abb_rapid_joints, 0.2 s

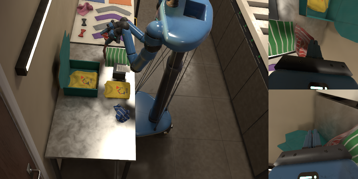R joints 19 -4 112 49 -69 -147, 551 -212 189, 73 49 -47, -37 -29 -88, 6. L joints -48 14 119 -33 -112 -46, 454 -37 260, 55 14 -82, 80 20 57, 2. Torso joints 732. Base. Camera 52 1448 1653, 4 -62 -79, -96 -23 13
T_ROB_R: MoveAbsJ [19.1,-3.9,111.7,49.3,-68.7,-146.8], vmax, fine, tool0;
T_ROB_R: g_MoveTo 6.1;
T_ROB_L: MoveAbsJ [-48.5,13.9,119.5,-32.9,-112.1,-46.0], vmax, fine, tool0;
T_ROB_L: g_MoveTo 1.8;
Set_torso [732.5];
Set_base [0.0,0.0,0.0];

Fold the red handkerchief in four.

T_ROB_R: MoveAbsJ [19.5,-4.2,112.0,49.5,-69.0,-147.1], vmax, fine, tool0;
T_ROB_R: g_MoveTo 3.4;
T_ROB_L: MoveAbsJ [-49.3,13.4,119.9,-33.6,-112.2,-45.5], vmax, fine, tool0;
T_ROB_L: g_MoveTo 0.0;
Set_base [-0.1,0.0,0.0];
